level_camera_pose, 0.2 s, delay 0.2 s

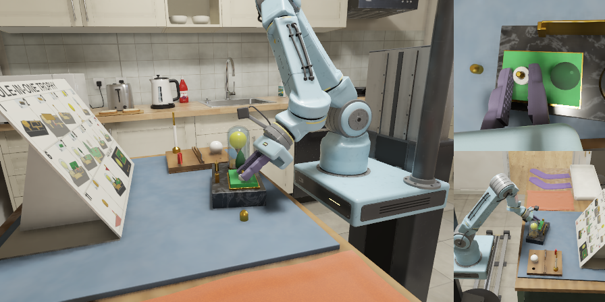R 28 208 577, -74 64 -21, -27 0 96, 18. Base. Camera 279, -1 27 96, 100 4 0
R507552394426564479473500596018 B500500500

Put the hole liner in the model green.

R507552394426564479473500596028
